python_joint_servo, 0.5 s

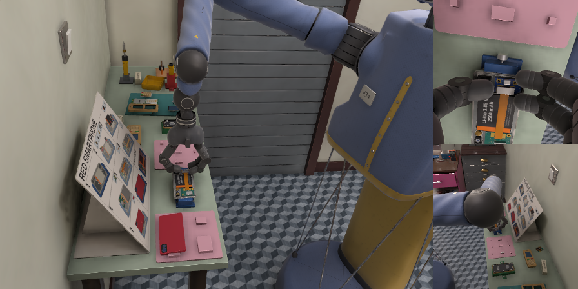R joints 111 40 -119 117 -69 8 -5, 679 -202 34, 0 1 -100, -98 18 0, 23, tips 0 -25 158, 15 20 160, -15 21 160. Torso joints 586. Camera 998 709 800, -35 -75 -56, -92 38 7
arm.servo_j([1.935, 0.690, -2.068, 2.036, -1.210, 0.132, -0.093])
arm.gripper.move(0.023)
arm.move_thumb(0.000, -0.025, 0.158)
arm.move_index(0.015, 0.020, 0.160)
arm.move_middle(-0.015, 0.021, 0.160)
torso.move(0.586)

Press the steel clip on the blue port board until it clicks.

arm.servo_j([1.941, 0.689, -2.060, 2.037, -1.223, 0.163, -0.091])
arm.gripper.move(0.021)
arm.move_thumb(0.000, -0.023, 0.159)
